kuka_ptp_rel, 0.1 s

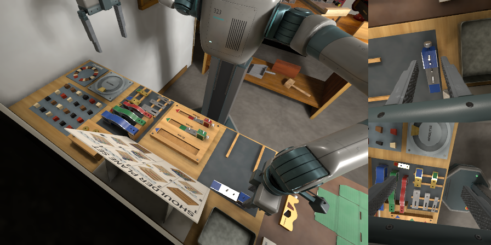R joints 131 67 -108 121 -66 99 -35, 449 -371 288, 0 0 -100, -100 1 0, 128. L joints 98 49 -105 90 -85 81 -51, 654 351 85, 0 0 -100, 100 -1 0, 45. Torso joints 730. Base. Camera 870 210 649, -51 -28 -81, -51 86 3

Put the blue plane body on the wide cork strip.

L: PTP_REL {A1 -0.88, A2 -0.15, A3 -0.11, A4 -0.32, A5 -0.50, A6 -0.77, A7 -0.08}
